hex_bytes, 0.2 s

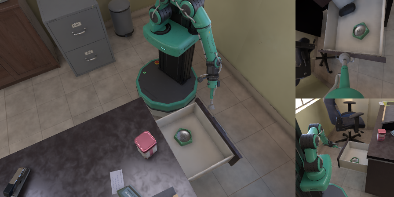R 295 1060 580, -1 77 -64, -50 55 67, 40. Camera 1670, -7 84 53, 100 8 0

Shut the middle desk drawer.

5FA86A82C8D5869801000
